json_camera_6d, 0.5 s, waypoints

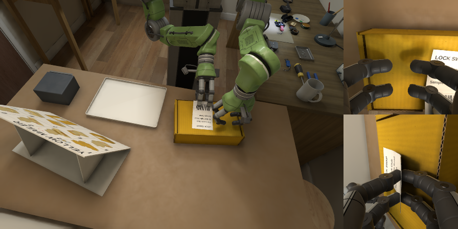R 123 -42 696, -5 100 3, -4 -3 100, 0, tips 18 -4 146, 18 6 145, -18 4 146, -18 -7 146. L 201 20 655, -5 56 83, -100 -4 -3, 21, tips 18 18 130, 18 -18 130, -18 -18 131, -18 18 130. Base. Camera 642, 6 -56 -82
{"right": {"position": [0.123, -0.042, 0.696], "rotation": [-0.998, -0.047, -0.039, -0.037, -0.028, 0.999], "gripper": 0.000, "thumb": [0.018, -0.004, 0.146], "index": [0.018, 0.006, 0.145], "middle": [-0.018, 0.004, 0.146], "ring": [-0.018, -0.007, 0.146]}, "left": {"position": [0.201, 0.020, 0.655], "rotation": [-0.017, 0.826, -0.563, -0.999, -0.043, -0.033], "gripper": 0.021, "thumb": [0.018, 0.018, 0.130], "index": [0.018, -0.018, 0.130], "middle": [-0.018, -0.018, 0.131], "ring": [-0.018, 0.018, 0.130]}, "base": [0.000, 0.000, 0.000]}

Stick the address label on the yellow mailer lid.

{"right": {"position": [0.122, -0.041, 0.698], "rotation": [-0.998, -0.048, -0.038, -0.035, -0.066, 0.997], "gripper": 0.000, "thumb": [0.018, 0.007, 0.140], "index": [0.018, -0.011, 0.136], "middle": [-0.018, -0.015, 0.136], "ring": [-0.018, 0.012, 0.136]}, "left": {"position": [0.121, 0.025, 0.667], "rotation": [-0.017, 0.825, -0.564, -0.998, -0.048, -0.040], "gripper": 0.020, "thumb": [0.018, 0.019, 0.130], "index": [0.018, -0.018, 0.130], "middle": [-0.018, -0.018, 0.131], "ring": [-0.018, 0.018, 0.131]}, "base": [0.000, 0.000, 0.000]}
